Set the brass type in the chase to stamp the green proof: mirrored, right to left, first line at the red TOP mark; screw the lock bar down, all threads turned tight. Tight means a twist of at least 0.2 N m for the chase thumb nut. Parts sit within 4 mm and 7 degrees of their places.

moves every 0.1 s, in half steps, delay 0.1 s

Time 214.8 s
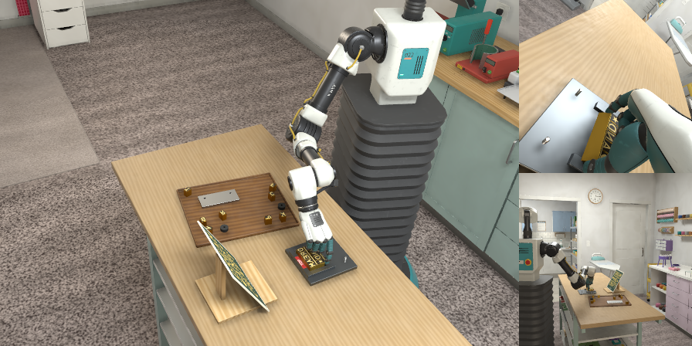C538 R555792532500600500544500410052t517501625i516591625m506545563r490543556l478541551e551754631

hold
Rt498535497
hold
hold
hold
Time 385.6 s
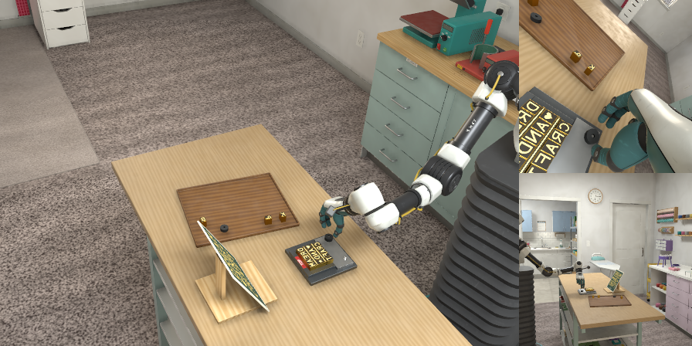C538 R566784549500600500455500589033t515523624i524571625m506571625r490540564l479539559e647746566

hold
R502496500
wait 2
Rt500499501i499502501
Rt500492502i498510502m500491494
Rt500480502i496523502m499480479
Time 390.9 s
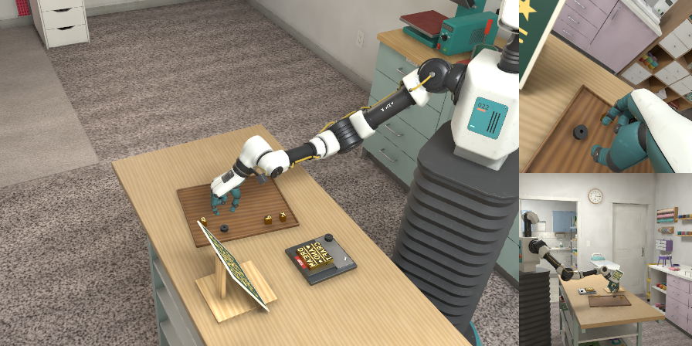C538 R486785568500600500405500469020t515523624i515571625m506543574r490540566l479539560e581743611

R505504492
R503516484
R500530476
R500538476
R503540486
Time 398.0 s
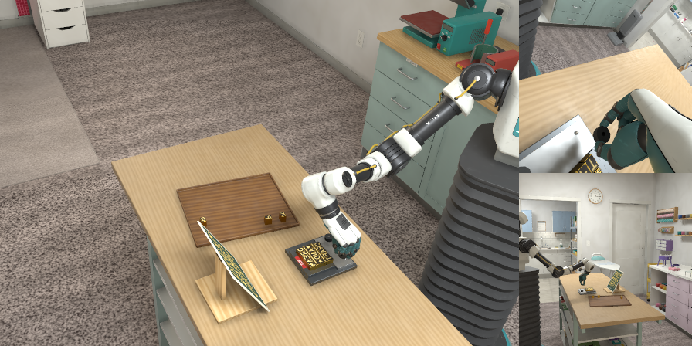C538 R572784524500600500578500438009t512530624i517563625m507545563r490543556l478542551e612744584

Rt507526490
hold
R508498503
R511502511t508527490i503474489
R516506521
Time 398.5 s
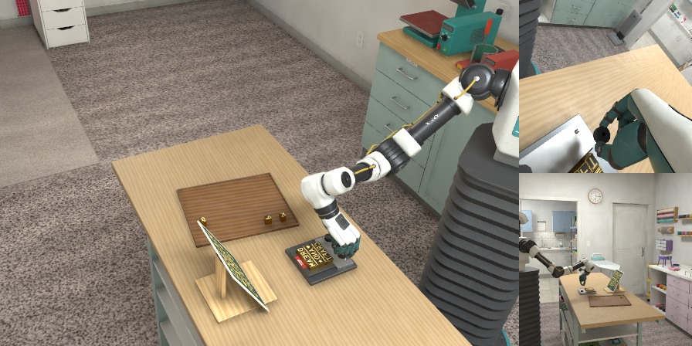C538 R572785524500600500578500438009t512530624i517563625m507545563r490543556l478542551e612744585

R520512529
R520514527
R515512519
R509508507
R504506502t501528489
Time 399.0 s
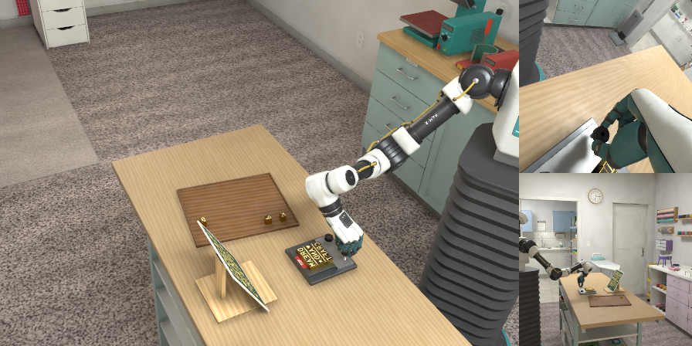C538 R575788529500600500578500438010t517529624i515563625m507545563r490543556l478542551e614747593

hold
R504500500
hold
hold
hold
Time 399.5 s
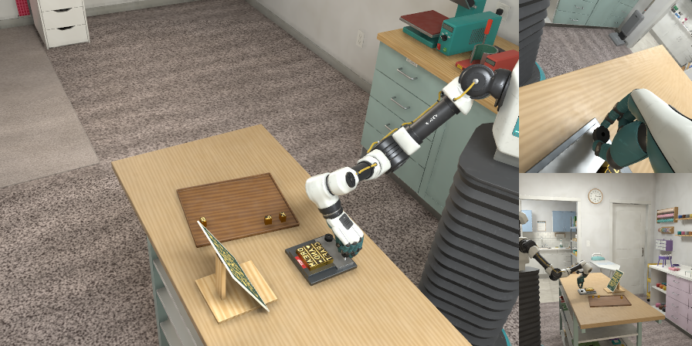C538 R576790530500600500578500438010t515529624i515563625m507545563r490543556l478542551e614747593

hold
R502498502
R502500502
R502504502
R502504500
R502502500
R502502500
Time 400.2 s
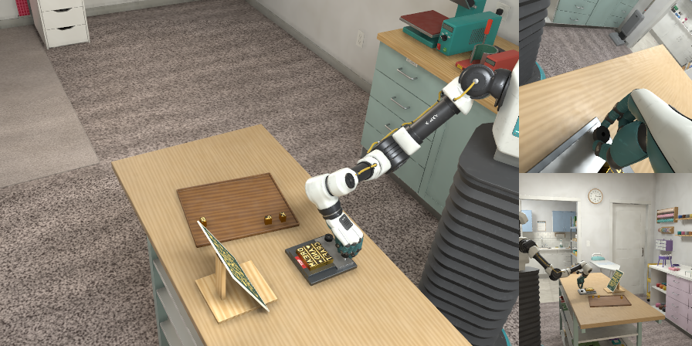C538 R576790530500600500578500438009t515529624i515563625m507545563r490543556l478542551e614748593

hold
hold
R502496500
R502492500
R504492498
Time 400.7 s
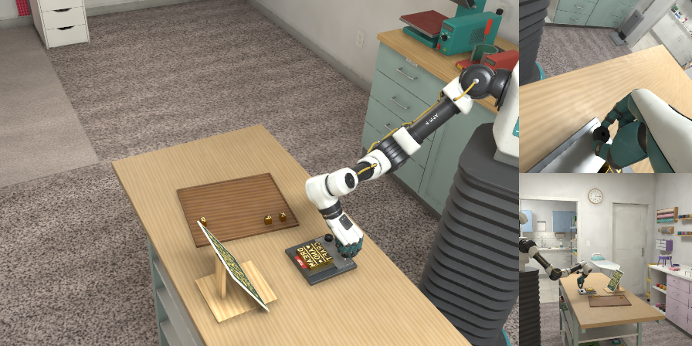C538 R576790530500600500578500438009t515529624i515563625m507545563r490543556l478542551e614747593

hold
R504498498
R502500500
R502502500
R502502500
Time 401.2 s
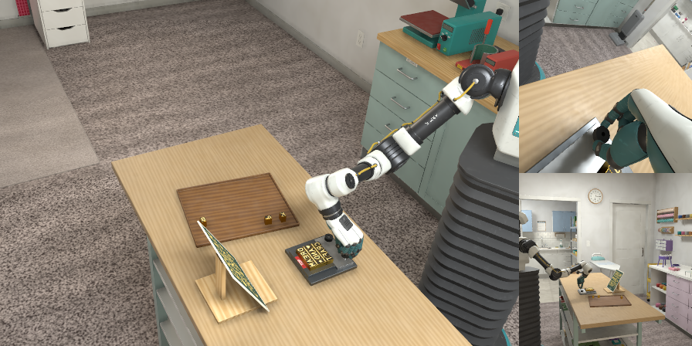C538 R576790529500600500578500438009t515529624i516563625m507545563r490543556l478542551e615748592

hold
hold
R502496500
R502492502
R502492504
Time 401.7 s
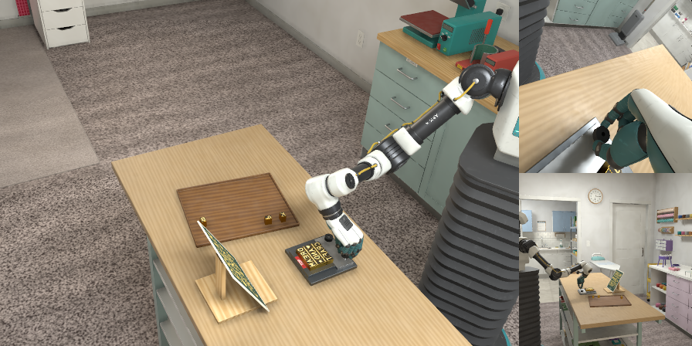C538 R576790529500600500578500438009t515529624i516563625m507545563r490543556l478542551e615747592

R502494506
R502498504
R502502502
R504504500
R504502500
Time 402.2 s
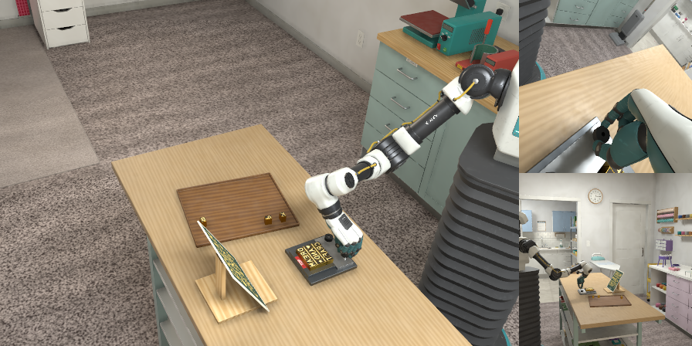C538 R576790530500600500578500438009t515529624i516563625m507545563r490543556l478542551e614747593

hold
hold
R502496500
R504492500
hold
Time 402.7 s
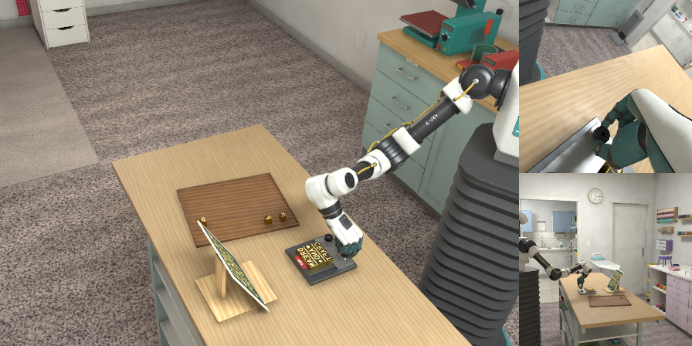C538 R576790530500600500578500438009t515529624i516563625m507545563r490543556l478542551e614747593

R506494500
R506498500
R504502500
R502504500
R502502500
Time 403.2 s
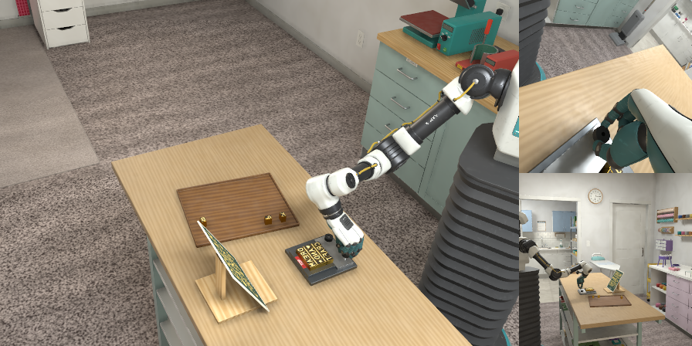C538 R576790530500600500578500438009t515529624i516563625m507545563r490543556l478542551e615748593

hold
hold
R502496500
R502492500
R500492500
